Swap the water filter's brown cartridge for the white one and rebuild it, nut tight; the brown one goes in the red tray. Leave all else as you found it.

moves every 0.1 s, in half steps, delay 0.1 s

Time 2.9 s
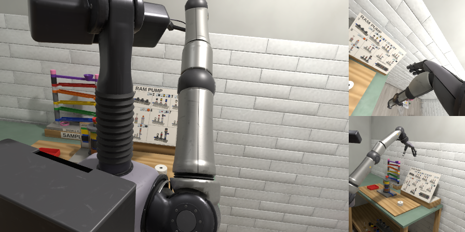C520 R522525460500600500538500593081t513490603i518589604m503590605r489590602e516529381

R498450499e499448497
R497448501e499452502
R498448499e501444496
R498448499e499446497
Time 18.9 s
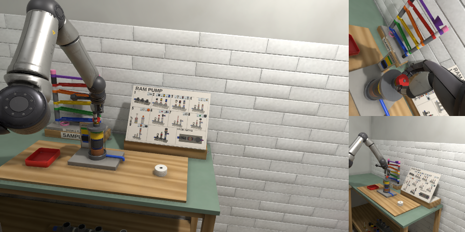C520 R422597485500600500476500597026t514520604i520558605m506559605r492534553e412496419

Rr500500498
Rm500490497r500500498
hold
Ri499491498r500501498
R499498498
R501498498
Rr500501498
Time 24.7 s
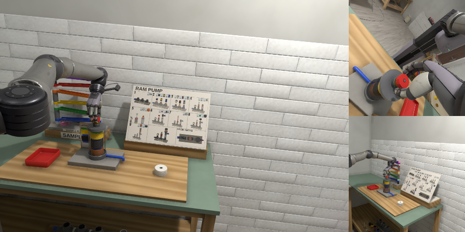C520 R423597485501600501485501401040t513513605i520565605m506565606r492534554e400537441

R497496497499646502500
R497498497501648502500
R498496499500648500500
R498496499500646500500
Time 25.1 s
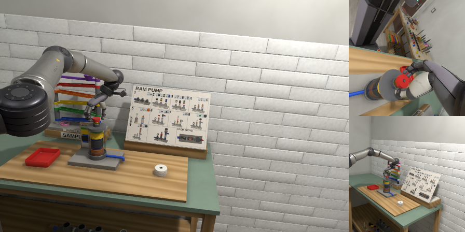C520 R423597485500600500414500450040t512513605i520565605m506565606r492534555e406528440

R499496498500646500500e463436462
R501498496500646500500
R501498496500646500500
R501498496500646500500
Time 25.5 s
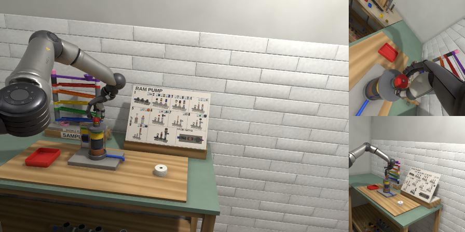C520 R422597486500600500407500537040t512513605i520565605m506565606r492534555e400517434

R499498496500646500500e416472441
R499498498500644500500t500505500i500495500m500494499e443456434
R501500498500642500500e487434435
R501498496502618499500t500505500i500495500m500494500e513436449
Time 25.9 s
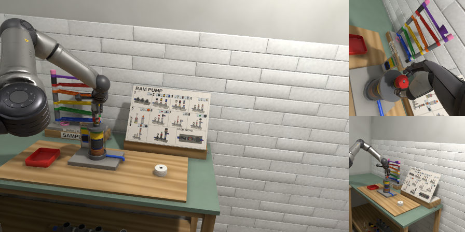C520 R422597485500600500470500596038t512514605i520564605m506564606r492534555e387511423

R501496496502574499500t500505500i500496500m500496500
Rt501503500i499499500m500499500
Rt501508498i499497499m500496498r500500498
Rt502514496i499494498m499493497
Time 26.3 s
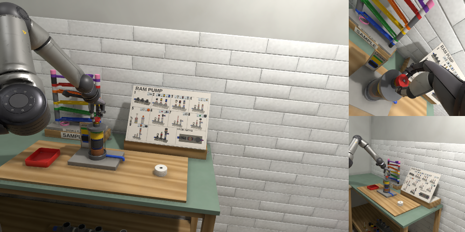C520 R422597485499600500524500597030t512518605i520560605m506560606r492534555e389502417

Rt501512497i499495499m499494498r500500497
R499498498499476498500t501510498
R499498498499430498500r500500498
R500498500499386498500i500495499r500500498
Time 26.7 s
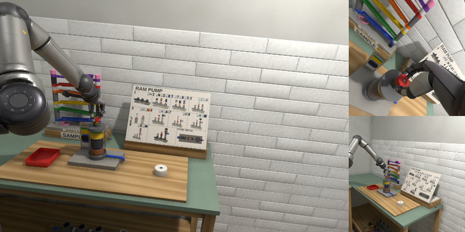C520 R422597485500600500521500598027t513519604i520559605m505559605r492534553e389502417

R500498500500362500500t500510498r500500498
R500496500500354500500t499511498i500494499r500500498
R498496499498354501500t499513497m500494498r500500498
R498498499498354501500t499515496i499494499r500501498
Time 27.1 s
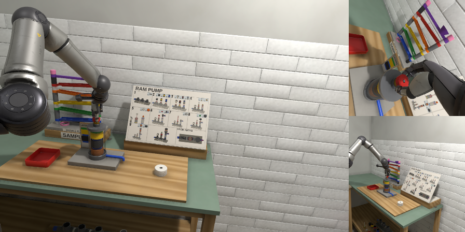C520 R422597485501600500448500586028t513518604i520558605m505558605r492534550e401504424

R499498498498354501500t499516496m500494498r500501498
R499498498500352500500
R499498498500352500500r500501499
R498498499500352500500
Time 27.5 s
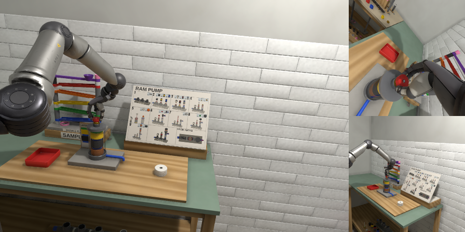C520 R422597485501600500401501513027t513519604i520558605m505558605r492535548e412513433

R498498499498354501500
R498498499498354501500
R498498499500354500500
R498498499500354500500
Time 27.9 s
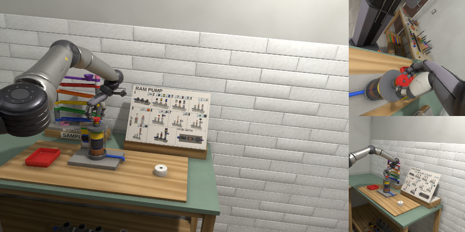C520 R423597485500600500428500430027t513519604i520558605m505558605r492536547e413526440

R498498499500354500500e429526496
R498498499500354500500e392522483
R498498499500354500500t498515496i500493498e364518463
R498496499500352500500
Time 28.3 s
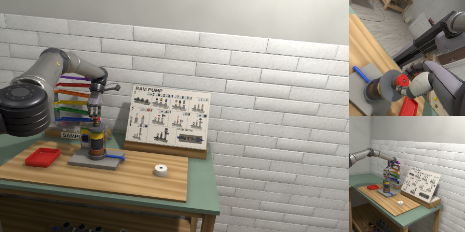C520 R423597485500600500509500400027t513519604i520558605m505559605r492536547e402532440

R498496499500352500500
R497496497499372498500t499508498i499496499m500496499
R499496496501416498500t501500500i499500500m500499500
Rt501498500i499501500m500501500
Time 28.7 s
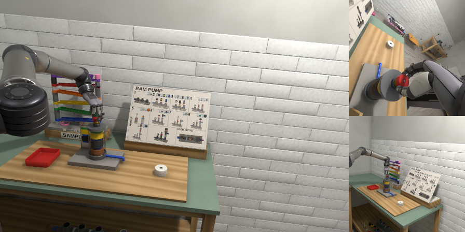C520 R423596485500600499582500443027t512519604i520558605m505559605r492536547e380530430

R499498498502492499500t500498500i500502500m500502500
R499498498502526499500t499497500i500503500m500504500
R499498498502574499500t499497500i500504500m500504500
R499500498502616499500r500499501
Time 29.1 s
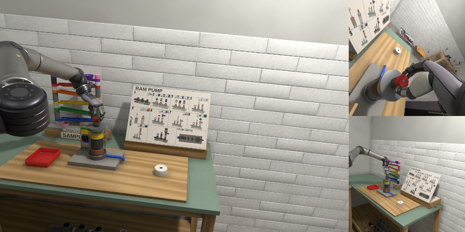C520 R422596485500600500589499454032t513516604i520561605m505561605r492536547e378528428

R500500500500640500500i500502500m500502500r500499504
R501500498501646502500t500499500i500501500r500498505
R501496496501648502500i500501500r500499505
R501496496500648500500r500499504
